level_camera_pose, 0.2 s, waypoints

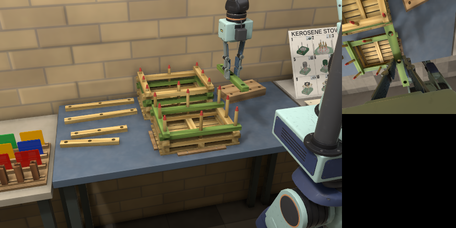R 207 486 1098, 1 100 0, 96 -1 29, 23. Base. Camera 726, 0 51 86, 100 1 0
R552622525501600500596499529023 B500500500

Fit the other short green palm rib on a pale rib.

R550631524500600500597500523001
